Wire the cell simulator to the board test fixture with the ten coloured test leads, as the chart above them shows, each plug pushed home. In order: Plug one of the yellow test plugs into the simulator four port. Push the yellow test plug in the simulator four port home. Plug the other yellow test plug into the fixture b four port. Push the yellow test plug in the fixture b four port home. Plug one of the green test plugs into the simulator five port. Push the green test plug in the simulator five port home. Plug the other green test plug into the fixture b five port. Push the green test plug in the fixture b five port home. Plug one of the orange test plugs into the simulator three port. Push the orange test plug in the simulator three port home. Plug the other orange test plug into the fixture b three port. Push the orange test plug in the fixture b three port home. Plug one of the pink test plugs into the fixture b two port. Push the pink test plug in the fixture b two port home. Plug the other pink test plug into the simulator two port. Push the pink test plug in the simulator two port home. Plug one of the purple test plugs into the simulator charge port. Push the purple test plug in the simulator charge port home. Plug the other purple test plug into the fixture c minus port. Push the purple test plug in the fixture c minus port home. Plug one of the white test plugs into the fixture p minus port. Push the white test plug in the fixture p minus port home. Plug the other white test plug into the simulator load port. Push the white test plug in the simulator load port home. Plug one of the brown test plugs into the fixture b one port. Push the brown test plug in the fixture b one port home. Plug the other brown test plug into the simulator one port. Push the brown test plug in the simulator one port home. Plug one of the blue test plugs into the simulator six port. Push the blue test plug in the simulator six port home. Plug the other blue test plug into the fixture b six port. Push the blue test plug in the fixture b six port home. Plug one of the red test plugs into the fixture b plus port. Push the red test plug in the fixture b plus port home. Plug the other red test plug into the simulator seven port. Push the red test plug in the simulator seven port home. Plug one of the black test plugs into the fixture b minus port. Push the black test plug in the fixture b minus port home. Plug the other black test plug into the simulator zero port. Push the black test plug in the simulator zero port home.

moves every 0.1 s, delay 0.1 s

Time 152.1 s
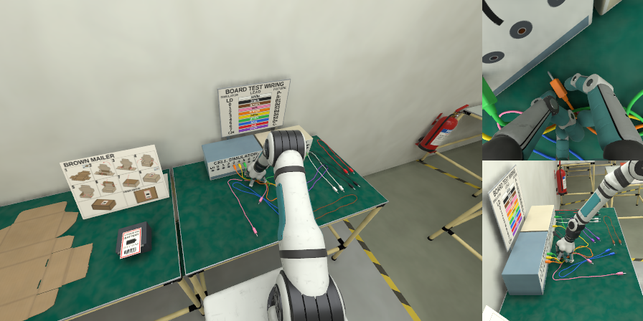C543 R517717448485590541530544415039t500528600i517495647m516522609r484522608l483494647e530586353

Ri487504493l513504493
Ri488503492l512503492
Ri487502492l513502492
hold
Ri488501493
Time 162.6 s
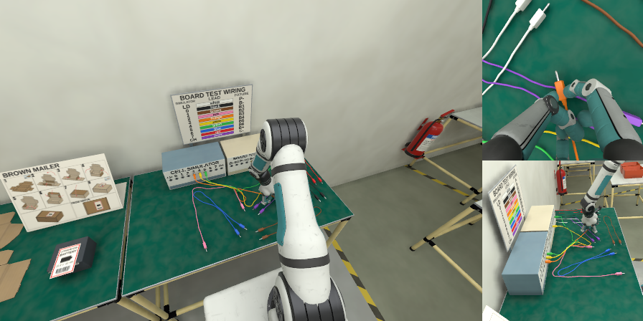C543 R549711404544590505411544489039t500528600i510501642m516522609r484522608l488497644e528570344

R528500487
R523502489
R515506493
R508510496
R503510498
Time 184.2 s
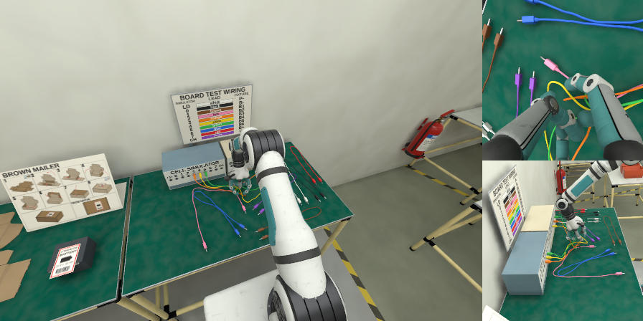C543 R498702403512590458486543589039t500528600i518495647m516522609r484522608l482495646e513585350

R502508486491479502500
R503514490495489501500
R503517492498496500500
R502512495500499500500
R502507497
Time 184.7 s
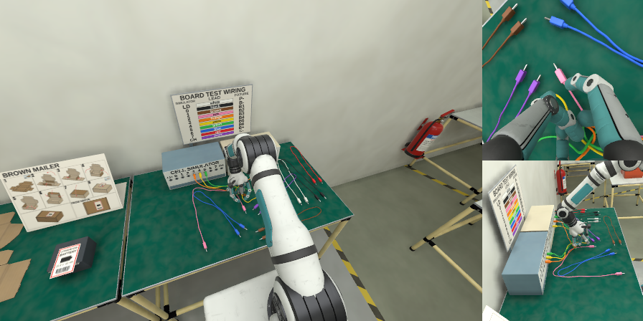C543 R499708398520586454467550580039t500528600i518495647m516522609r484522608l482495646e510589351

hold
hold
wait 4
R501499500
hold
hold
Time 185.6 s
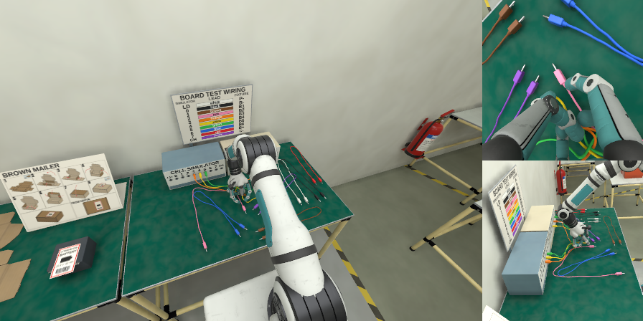C543 R500709398520587454467550580039t500528600i518495647m516522609r484522608l482495646e510590351

hold
R502501497
R503503495
R504508493
R504512491
R504515492
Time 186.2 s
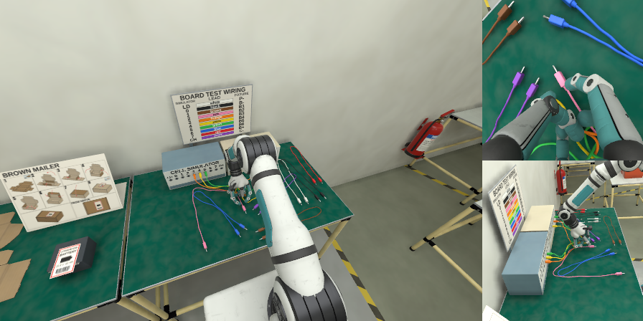C543 R501712396520587454467550580039t500528600i518495647m516522609r484522608l482495646e511590352

R503514496
R502510498
R501505499
hold
R501500500
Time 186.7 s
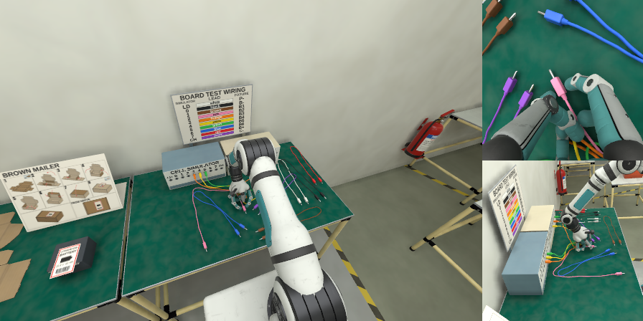C543 R501717394520587454467550580039t500528600i518495647m516522609r484522608l482495646e510593352

hold
hold
R501499499
Ri499500500
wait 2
Ri490503496l509503497
Ri487504493l513504493
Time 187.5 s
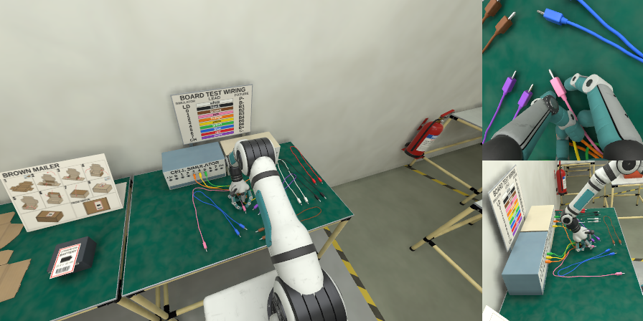C543 R501718395520587454467550580039t500528600i517495647m516522609r484522608l483495646e510593353

Ri487504493l513504493
Ri488504492l513503492
Ri487503492l513502492
Ri488502492l513501492
hold
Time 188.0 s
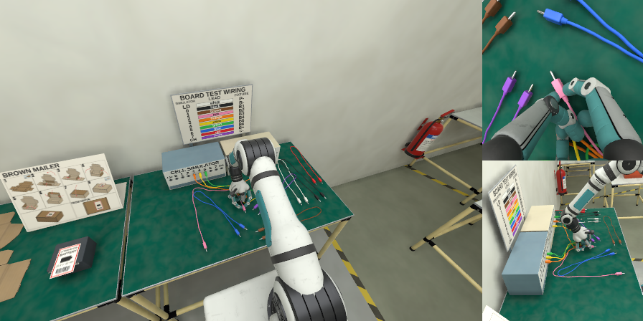C543 R501718395520587454467550580039t500528600i511499644m516522609r484522608l488498644e510593353

Ri488501493
hold
hold
R501497498
R503495495
R506490487
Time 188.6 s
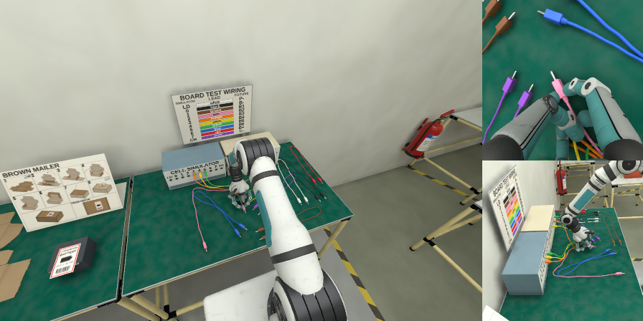C543 R501717394520587454467550580039t500528600i511499644m516522609r484522608l488498644e510592352

R509486479
R511484473
R513486469
R514491468
R514495468
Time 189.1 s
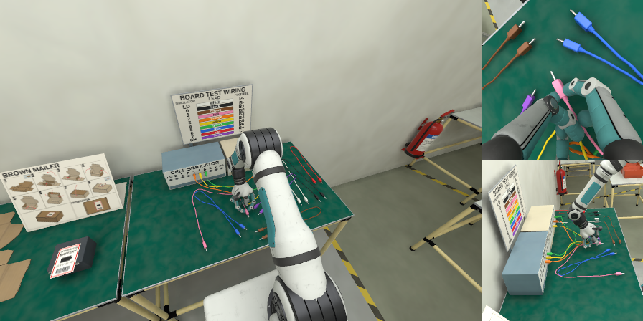C543 R507711381519587454467549580039t500528600i511499644m516522609r484522608l488498644e513577346

R512498471
R510499477
R506499485
R503499492
hold
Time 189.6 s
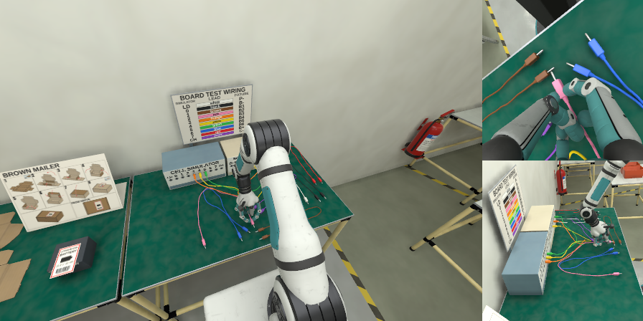C543 R511710370519587454467550580039t500528600i511499644m516522609r484522608l488498644e515571343

hold
hold
R501499499
R501497499
R501494500
R501488504501500501500
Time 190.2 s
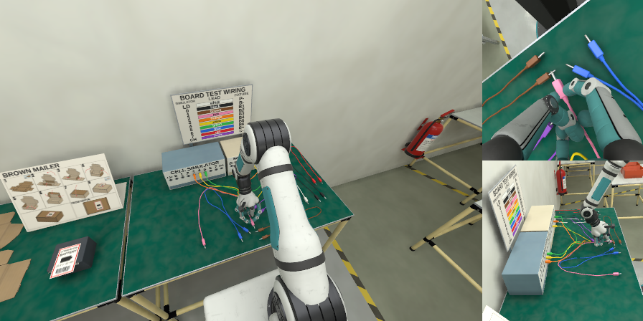C543 R511709369520587454467550580039t500528600i511499644m516522609r484522608l488498644e515571342

R499481509502501501500
R497475518506505502500
R496472528510510503500
R496476535513521503500
R497482538514532503500
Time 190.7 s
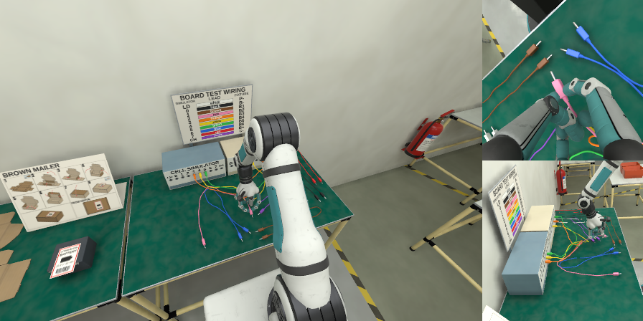C543 R509697382509593464481537591039t500528600i511499644m516522609r484522608l488498644e519563337

R497490539512541501500
R496495538508546500500
R496498536504547499500
R496499533502548499500
R498500524501548500500
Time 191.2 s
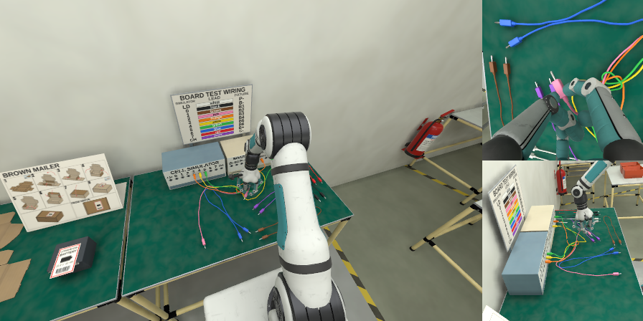C543 R506694401488597478550525583039t500528600i511499644m516522609r484522608l488498644e524565339

R500500514501548501500
R501499505501548500500
R501498498501548501500
R501499496501548503500
R502500495501548505500
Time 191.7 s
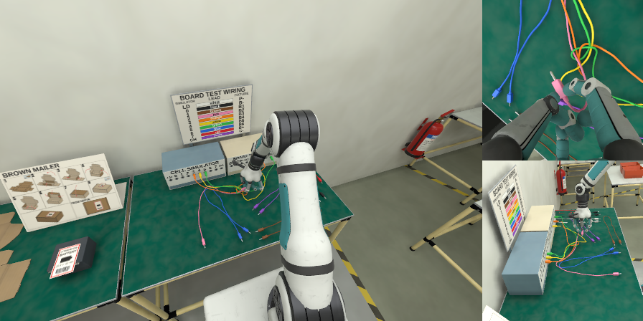C543 R505695407474597500597526502039t500528600i511499644m516522609r484522608l488498644e528561336

R501500497502548507500
R500499499504547509500
R498499505505542509500
R497500511506537507500
R496500515506533505500
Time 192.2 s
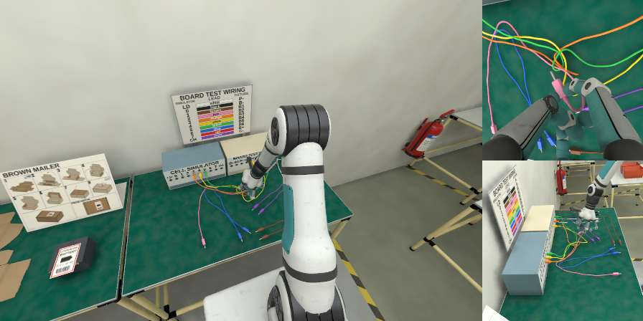C543 R504695410472591530563541434039t500528600i511499644m516522609r484522608l488498644e528556331

R497499520506528504500
R496499524506524503500
R495500528505517502500
R494500532503509501500
R494502533501504500500
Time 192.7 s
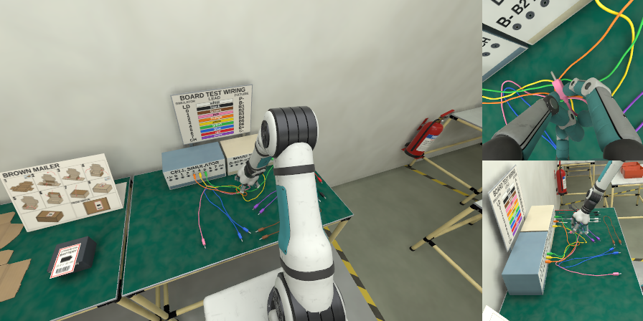C543 R502695424482587546532550419039t500528600i511499644m516522609r484522608l488498644e524560335

R493505531
R492506528
R493506523
R495504515
R498501508
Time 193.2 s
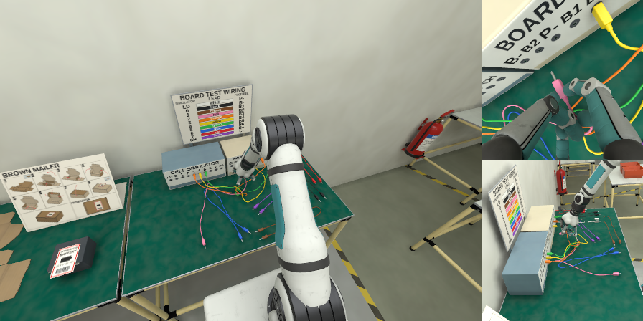C543 R498699438483587546531549419039t500528600i511499644m516522609r484522608l488498644e521568342

R500500502
R500499500501500501500
hold
hold
R501499500501500500500
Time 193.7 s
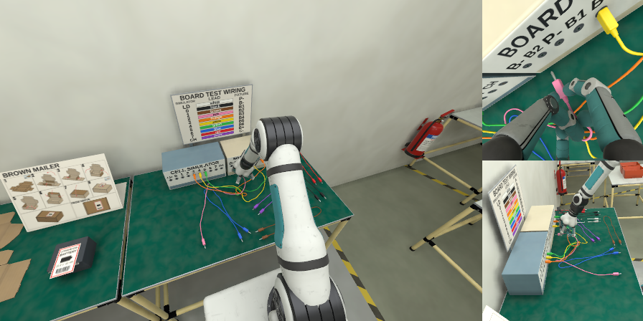C543 R497699439482586547531550419039t500528600i511499644m516522609r484522608l488498644e521569342

R501499502502500501500
R499500506503500501500
R498500510503500501500
R496499513
R495499515501500500500
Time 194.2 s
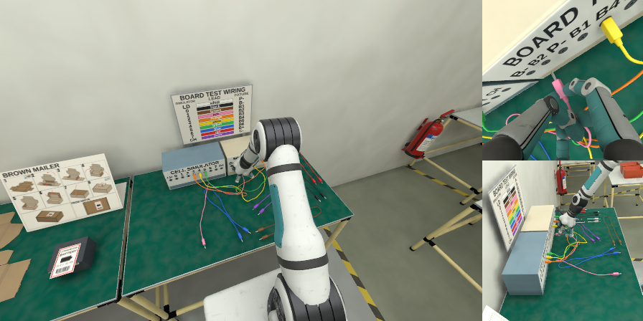C543 R496699443481584550530554421039t500528600i511499644m516522609r484522608l488498644e521571344

R495498515
R496498512
R498497509
R499498506
R500500503
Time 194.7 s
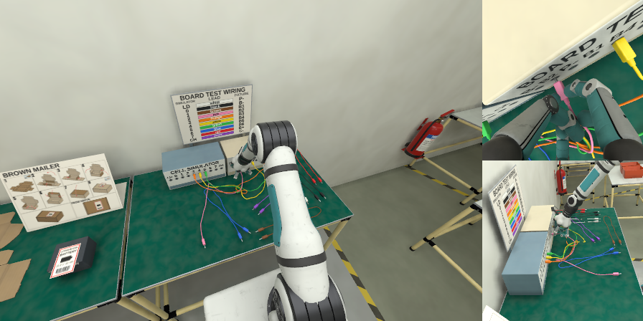C543 R494699449481584550530554421039t500528600i511502643m516522609r484522608l488501643e520575346

R500501502
R501500500
R502499498
hold
R501499499
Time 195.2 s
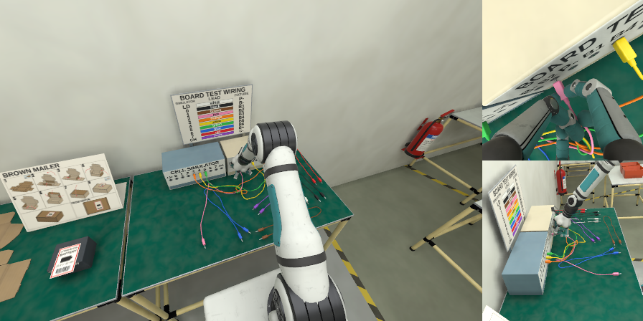C543 R494699449481584551530554421039t500528600i511501643m516522609r484522608l488500643e520574346

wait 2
Ri506498500l494498500
hold
Ri506498500l494498500
Ri506497500l494498500
Ri504496502l496497502
